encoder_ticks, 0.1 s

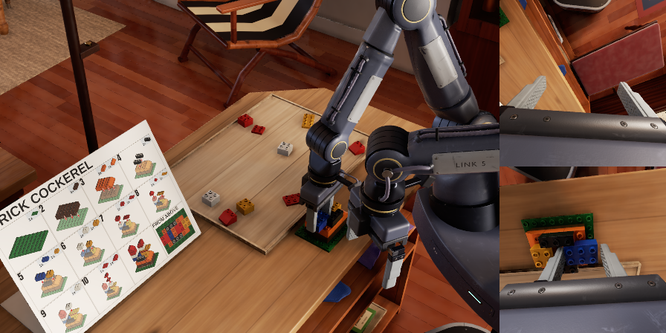R joints -6 26 -16 122 -24 32 72, 373 -256 64, 0 0 -100, 87 50 0, 53. L joints -35 29 -6 87 -15 75 35, 444 41 268, 0 0 -100, 0 100 0, 110. Torso joints 511. Base. Camera 929 653 1084, -30 -71 -64, -92 38 1
1979,2346,1861,3435,1773,2411,2866,53,1650,2379,1983,3032,1876,2904,2446,110,511,0,0,2048

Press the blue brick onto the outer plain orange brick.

1984,2315,1869,3412,1786,2463,2841,53,1650,2379,1983,3032,1876,2904,2446,110,511,0,0,2048
